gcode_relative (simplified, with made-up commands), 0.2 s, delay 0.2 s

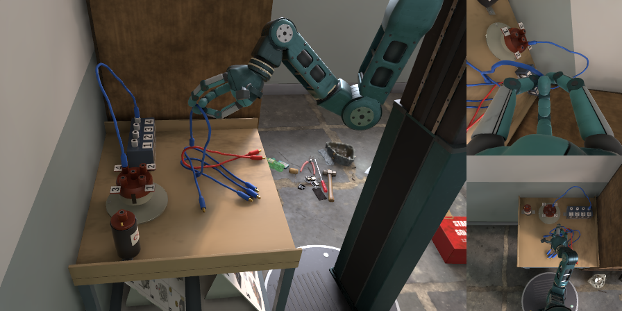R 500 -111 257, 86 -20 -47, 16 -76 62, 5, tips 0 -9 152, 9 5 153, 11 -7 130. Base. Camera 659 632 705, -26 -74 -62, -96 29 5

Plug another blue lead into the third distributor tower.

G91 G1 X-1.1 Y-0.7 Z14.7 A0.7 B-2.3 C-1.0 S0.0
